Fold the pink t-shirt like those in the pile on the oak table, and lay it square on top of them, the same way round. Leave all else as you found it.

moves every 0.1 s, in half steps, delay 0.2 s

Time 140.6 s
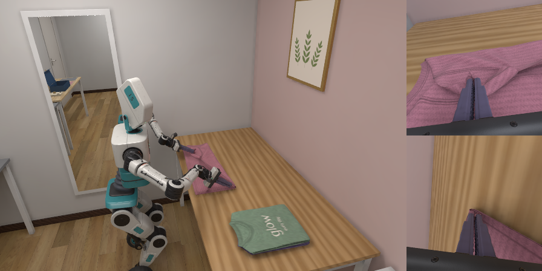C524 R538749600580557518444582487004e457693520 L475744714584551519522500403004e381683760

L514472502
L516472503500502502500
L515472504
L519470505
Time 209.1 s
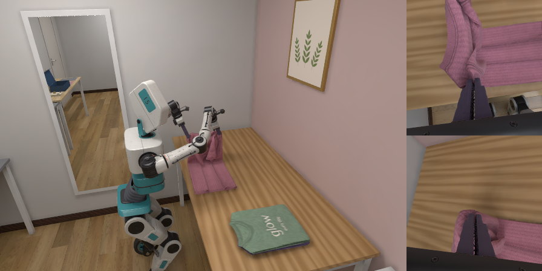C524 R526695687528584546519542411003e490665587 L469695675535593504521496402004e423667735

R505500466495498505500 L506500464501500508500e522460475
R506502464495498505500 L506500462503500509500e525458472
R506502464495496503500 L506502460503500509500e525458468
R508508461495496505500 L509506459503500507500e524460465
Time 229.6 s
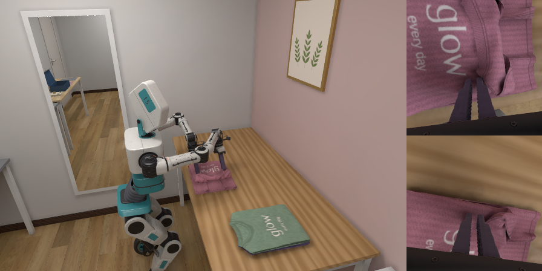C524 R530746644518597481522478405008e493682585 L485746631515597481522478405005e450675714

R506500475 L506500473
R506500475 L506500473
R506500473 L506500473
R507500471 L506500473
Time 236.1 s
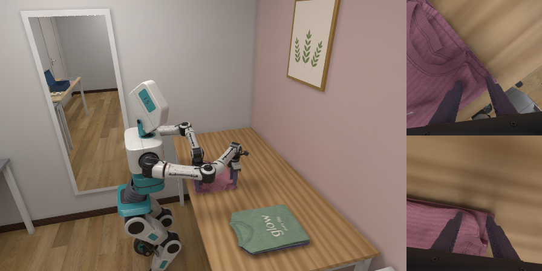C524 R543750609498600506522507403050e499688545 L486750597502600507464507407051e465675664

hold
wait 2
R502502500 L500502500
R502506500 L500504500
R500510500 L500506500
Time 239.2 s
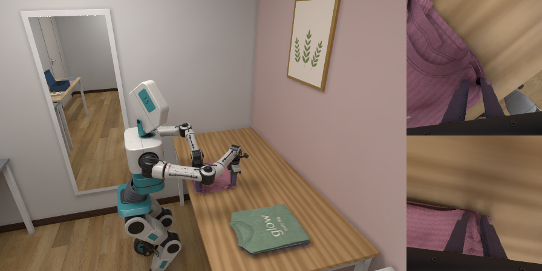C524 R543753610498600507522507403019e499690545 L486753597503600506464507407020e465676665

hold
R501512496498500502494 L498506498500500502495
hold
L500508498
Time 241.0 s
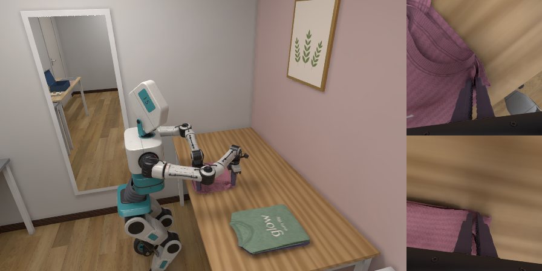C524 R543753610498600507522507403008e499690545 L487753597503600507464507407008e465676665

hold
hold
hold
R500512498
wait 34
R500514498
hold
hold
R500512498
hold
hold
hold
hold
hold
hold
hold
hold
hold
R500506498 L498502500
R498498500 L498494502
R498490502 L499486504500500500495
R499482504 L499478504
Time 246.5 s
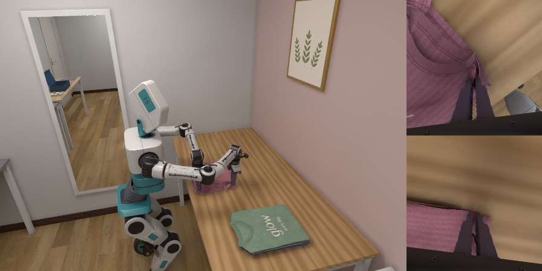C524 R543753610498600507522507403007e499690545 L486752597502600506464507407007e465676665

R499476506 L499474504
R499472506500500500495 L499474506
R499470506 L499474506
R499472506 L499472504
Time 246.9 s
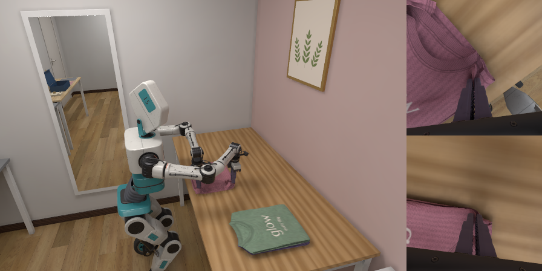C524 R542748611498600507522507403005e500688546 L486747598503600507464507407003e465673666

R499474506 L499474506
R499476504 L499476506
R499480504 L499480504
R499484504 L498484502
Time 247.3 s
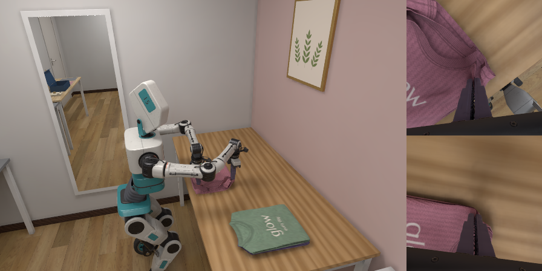C524 R542742612498600507522507403003e500685547 L486741599503600506464507407003e465670668

L498492502
R500498500
hold
hold
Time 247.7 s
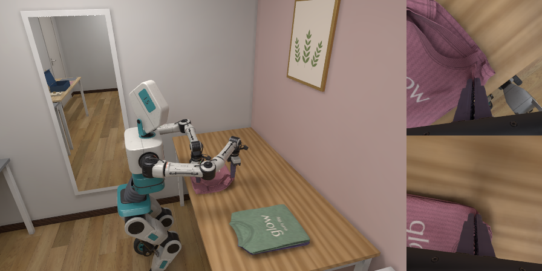C524 R542740612498600507522507403003e500684548 L486739600503600507464507407003e465669668

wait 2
R499490504501500496500 L499490504
R498480510503500494500 L498480510500500498500
R498472514505500495500 L498472514503500496500
R498468514505500493500 L498470514505500497500
R497464516503500492500 L497466516505500497500e495472507
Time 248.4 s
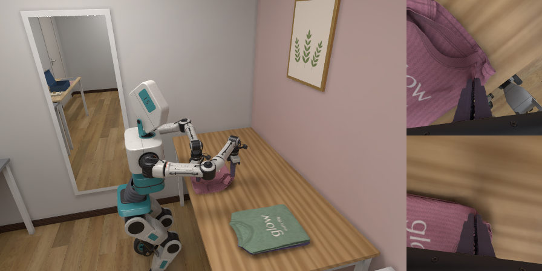C524 R542737614500600508522508403003e500683547 L485736601504600507464508407003e465667670

R497462516504502490500 L497464518503500494500e494470511
R495462517506500491500 L495462517503500494500e494474511
R497462518506500491500 L495462517505500497500e493474507
R497464516505500493500 L497464518505500497500
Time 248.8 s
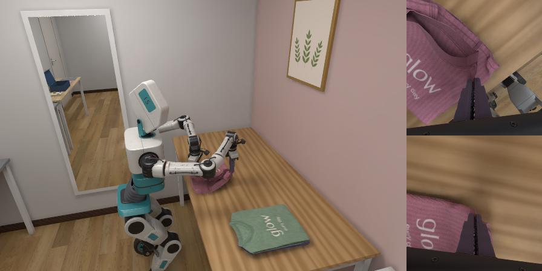C524 R541729617507599511523509403003e500680546 L485728605508599509464511407003e463661672

R496466515505500493500e500478498 L497468516505500497500
R498470514505500495500e500482500 L498472514505500497500
R498476510503500494500e498490498 L496478510
R499488506 L499488506
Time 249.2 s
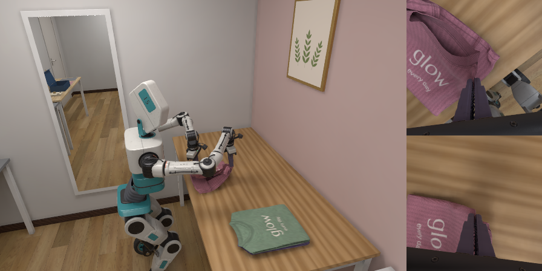C524 R540721621513598515523511403003e500676546 L484721608510599513465515408003e462656673

hold
hold
R500500500 L500502500500500498500
hold
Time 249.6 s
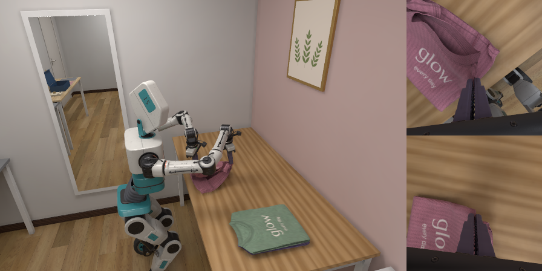C524 R540719622515598515524512404003e500675546 L484718609511599513465516408003e461656674

L500500500
hold
hold
R498490510500502498500 L497490508
R497478518501502496500 L496478515500502498500
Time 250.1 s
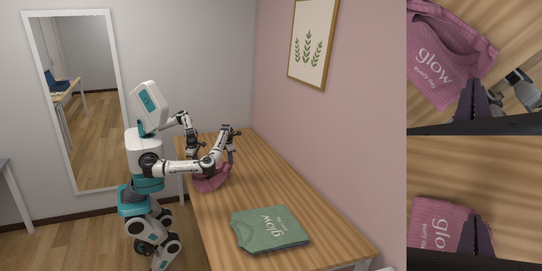C524 R540719622515598515524512404003e500675546 L484719609512598513465517408003e461656674

R495472521501502494500 L493472519499502496500
R494472523501502494500 L493474521501502496500e494480523
R494470523501504496500 L494472523501502496500e492478523
R494468523501504496500 L494470523501502496500e490480525
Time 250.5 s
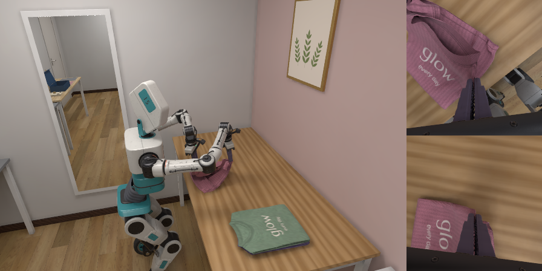C524 R539714625518597516523511403003e500672550 L483714613514598513464517408003e460653678

R494468523499504494500 L494468525501504496500e488482526
R495466521499504492500 L494466525501504496500e481470527
R495464521501504492500 L494464527499502496500e475460528
R495462519501502494500 L494464527499502496500e475466530
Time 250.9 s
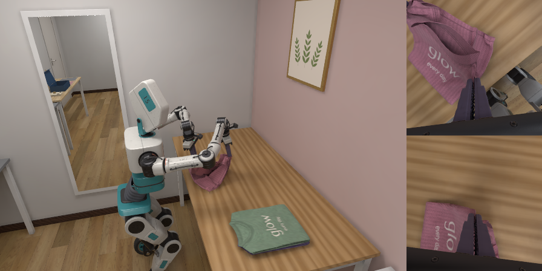C524 R538707631522596515520510403003e499667554 L482707618517598512462518409003e457647684

R497462516501504494500 L495464530499504494500
R498462512501506492500 L495464532501504494500
R499460508503508492500 L495460532503508494500
R499458504505510493500 L495460532505512497500e472470524
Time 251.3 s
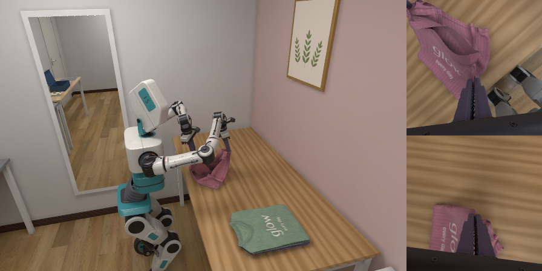C524 R537699634527595514518510402003e498663558 L480699624522597511461519410003e452642691

R500458502505514493500 L495458534507514497500e464462525
R500458502507516493500 L494456536507514495500e467470527
R499458504507516493500 L496456538505516495500e471482528
R498456502509514493500 L498458536505516495500e467478529
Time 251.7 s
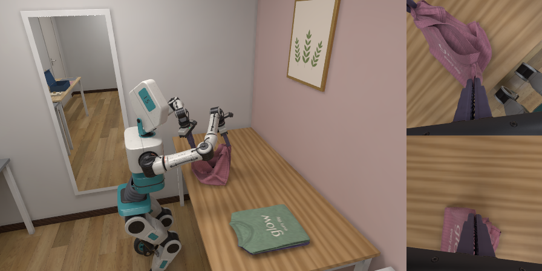C524 R537690635534593515510512401003e497658559 L479690631526596512454523414003e445636697

R498458502509514493500 L498460536507516495500e462472524
R498460500509516493500 L501460533507516495500e466480523
R498464498509518495500 L505462531507518495500e476490521
R499466496509520495500 L507466530509520495500e475488518
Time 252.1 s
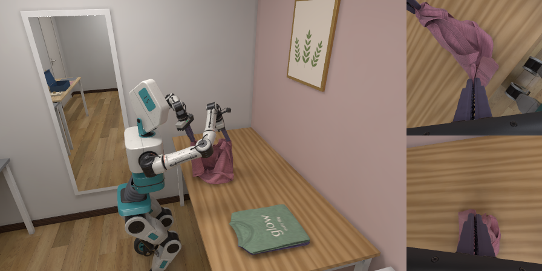C524 R537681636540590517500519402003e496654559 L479681639532594512445529422003e438631703

R498466489513524496500 L509468530511524496500e469482515
R497468483514526498500 L509468530513526496500e473488516
R498468475514526498500e492478472 L512468528513528494500e481496517
R497470469514526498500e490472464 L514470529513528494500e477494517
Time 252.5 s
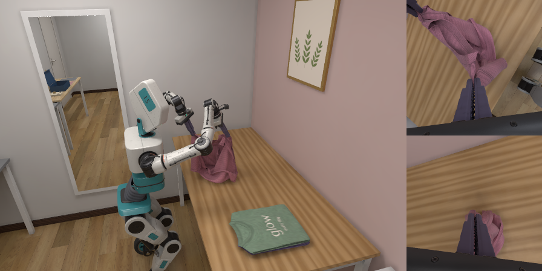C524 R536674634546587517484527405003e495651557 L480674646537592513434536434003e432629707

R494472465514526500500e492480464 L516472527513526494500e471490514
R492476464514526500500e495488467 L518474527513526496500e477494515
R493478467514524498500e492484464 L521478524513526496500
R491480468514524498500e488480464 L521482522511526496500
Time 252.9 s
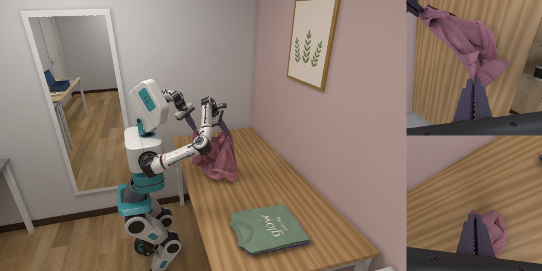C524 R535667627550585517466537414003e494647549 L483667652543589513423544453003e427627711

R489484470514526500500e490486472 L521484518513526496500
R486488473514526502500e493490479 L524486516513526496500
R485490477514524502500e489486478 L526490516515526496500
R485490479514524502500e486480475 L524492514514526498500
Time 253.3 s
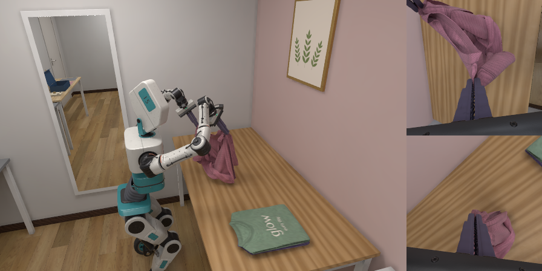C524 R533664620554583517451547426003e492644543 L488663657548587512417549473003e427629713

R485490479516524503500e487484478 L524492512514526498500
R483492481516524503500e491490482 L524492512514524498500
R483494481514524504500e489488482 L524494512514524498500
R483494481512522504500e485480481 L525494510512522498500
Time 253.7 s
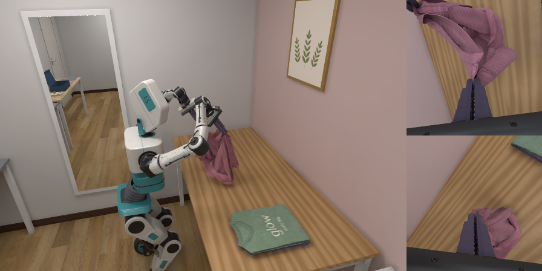C524 R530662616556581516439554442003e489641538 L493662660551585512415552495003e427631714

R482494483512522502500e487486482 L525494508512522498500
R482496483512520502500e492494485 L525496508512522498500
R484496483512520502500e494496487 L525496508512520498500
R484496485512518502500e486488484 L525496506511518498500
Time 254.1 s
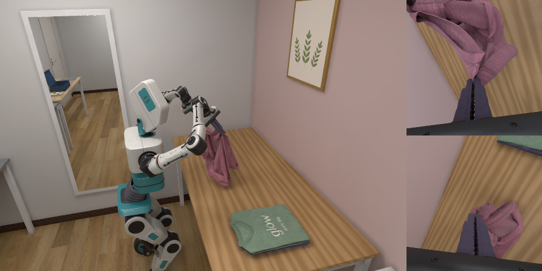C524 R526661612557581514429557459003e486638534 L499660662554584511416552515003e429633715

R484496487512516502500e482482483 L524498504511518498500
R484496487510516504500e486486486 L522498503510516500500
R485498490510516504500e491492491 L520498503508516499500
R487500490508514501500 L520500503507514497500
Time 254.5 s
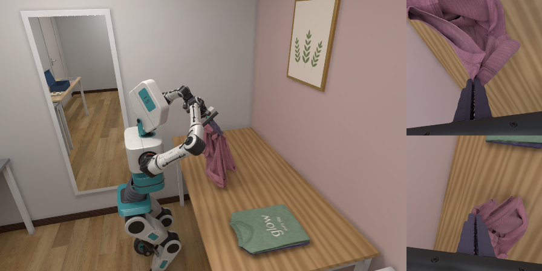C524 R523660609557581514424559473003e484635530 L504660663556582510420551531003e430634715

R491500494504508501500 L512500502504508499500
hold
R500500500
hold
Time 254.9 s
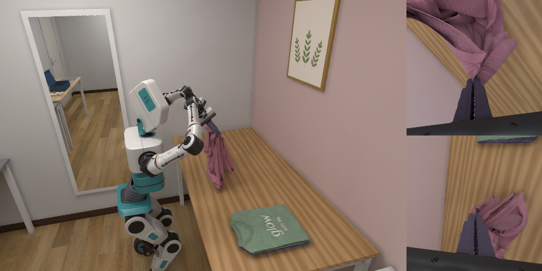C524 R520660607558581513421559482003e483635529 L508660664557582509423550539003e431634715

hold
hold
hold
hold
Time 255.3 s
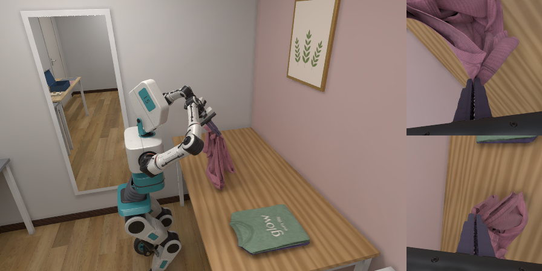C524 R520660607557581513421559482003e483635529 L508660663557582509423550539003e431634715

hold
hold
hold
hold
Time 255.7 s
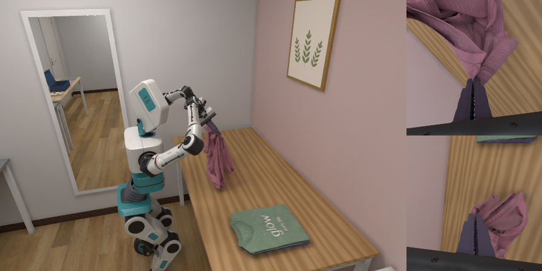C524 R520660607557581513421559482003e483635529 L507660663557582509423550539003e431634715

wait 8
R488500498500500502500 L488500498500500502500
R476500496499500506500e490488496 L478500499499500506500
R470502495499500508500e485482496 L472500498499500508500
R470502495498502510500e485482496 L470502497499500508500
R470504495498502510500e483482495 L468506495498502510500
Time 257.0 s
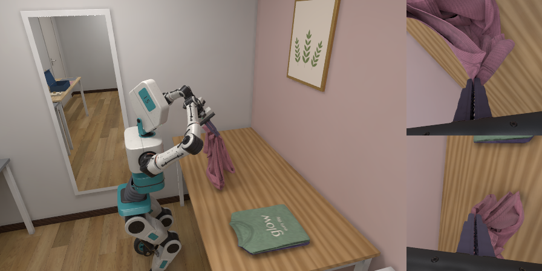C524 R516660607555583512419556481003e481633529 L504660663554584508421548539003e430634715

R468504497498500510500e481480495 L468506497498502510500
R466506495498500512500e479480495 L468506497498500512500
R468508495498500512500e477478494 L468506495498500512500
R468510495498500512500e479480495 L468508495498500512500
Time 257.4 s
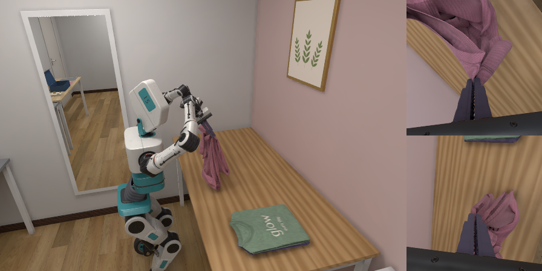C524 R509661606548587511415549481003e477628528 L497661662548587507418542539003e429634716

R468510495498500512500e481482495 L468510495498500512500
R470510495498500514500e484486497 L470512495498500514500
R473512494498500514500e488490498 L473514494498500514500e492492499
R473518494498500514500e488492496 L473520494498500514500e486488502
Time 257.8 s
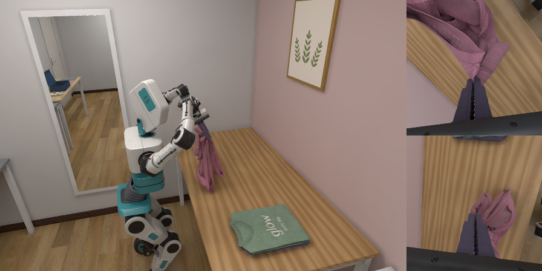C524 R503663604540591509411541480003e473625527 L490663661540591505414535538003e429634716

R471524493498500514500e494496497 L471524493496500514500e489496504
R475528494496500514500 L473526494496500514500
R479530495496500514500 L478530497498500514500
R485532496498500514500 L484532497498500514500
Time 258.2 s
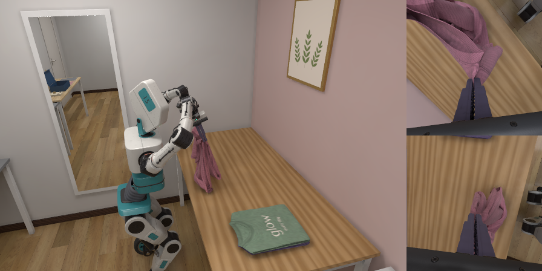C524 R497668603531595507407532479003e472624526 L484668660531595503411528537003e427633717

R490534498498500512500 L490534498498500514500
R504536501498500510500 L504536501498500510500
R515538504498500510500 L518538503499500508500
R527538506499500508500 L527540506499500508500
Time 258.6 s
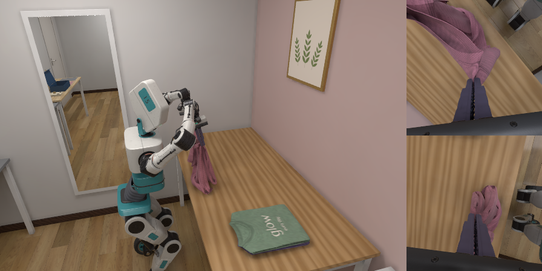C524 R495676603523597505405523479003e475627526 L482676659522597501409520537003e429636718

R533540507499500506500 L533540507497500508500
R535540508499500506500 L535540508497500506500e516516499
R535538508499500506500 L535538508499500504500
R533536507499500504500 L533536507499500504500
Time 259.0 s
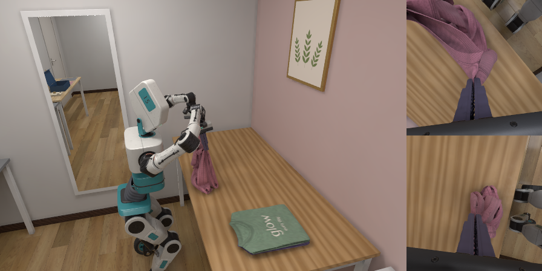C524 R502685604517598504404517479002e479631528 L489685661516599500408515536003e434640717

R533536507500500502500 L533536507
R533536507500500502500e512512512 L533536507500500502500
R533532507500500502500 L531534507
R533532507 L533532507
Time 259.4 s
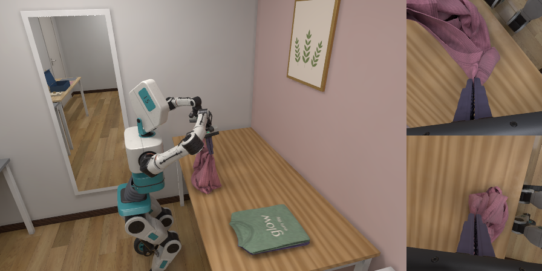C524 R509693606514599504403515478002e483635531 L496693662514599499408513536003e438645716

R531530507500500502500 L531530507500500500500
R531530507 L531530507500500502500
R531528507 L531528507
R531528507 L531526507500500502500
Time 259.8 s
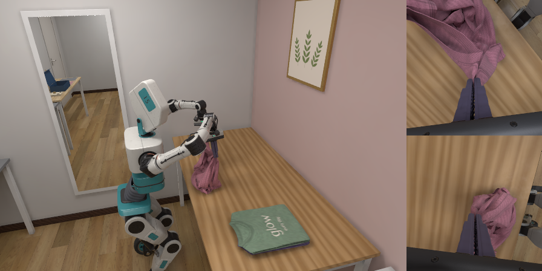C524 R516700607513599503403513478002e486638533 L503699664513599499408512536003e441649715

R529526507500500502500 L529526507
R527524506 L527524506e512506490
R527522506 L527522506500500500500
R525520506500500500500 L526520504
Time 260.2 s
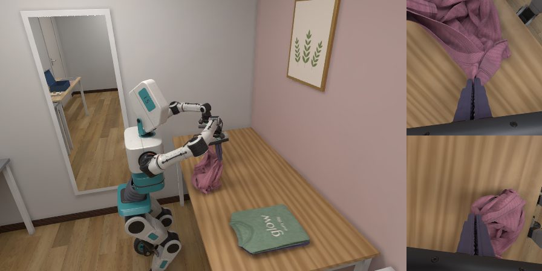C524 R523705609511599503403512478002e489642537 L510705666511599499407511536003e445651713

R525520506500500502500 L525522506500500502500
R523518506 L523518506
R520516503 L519516505
R512508502 L512508502
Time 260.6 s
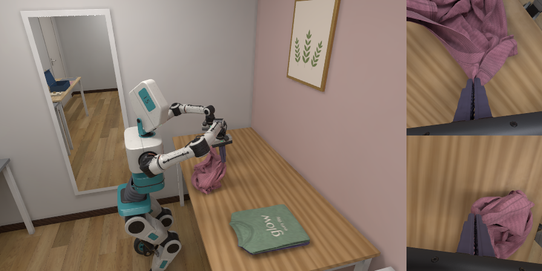C524 R528710610510599502403511478002e491644540 L515710667510599498407510536003e448654710

L504502501
hold
hold
hold
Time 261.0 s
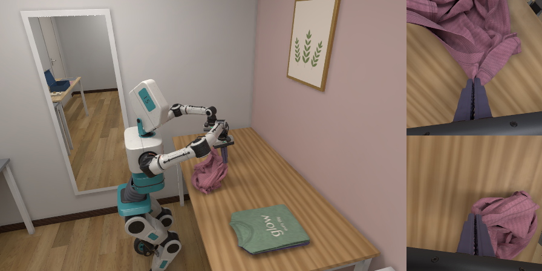C524 R530711610511599502403511478002e492645540 L517711667511599498407510536003e448655710

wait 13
R510508502 L510508502
R519518505 L519518505
R525524506e506508513 L525526506
R527526506e506508515 L525526506500500498500
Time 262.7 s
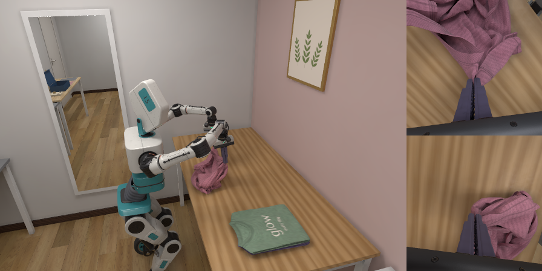C524 R531712611511599502403511478002e493646541 L518712667511599498407510536003e449656709

R527528506500500498500 L528526504
R529532507 L531532507
R533534507 L535534508500500498500
R535536508500500498500 L535536508
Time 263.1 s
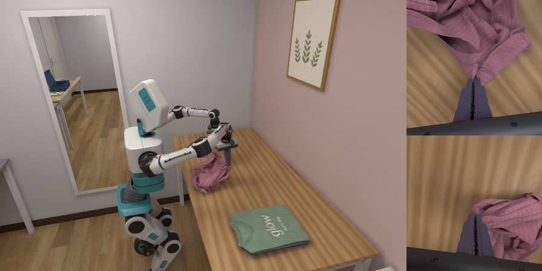C524 R537718612511599502403511478002e494649545 L524718669511599498407511536003e452659706

R535536508 L535536510
R535536508503500496500 L533538507500500498500
R535538508 L533538507501500496500
R533536509501500496500 L533538507e514516478
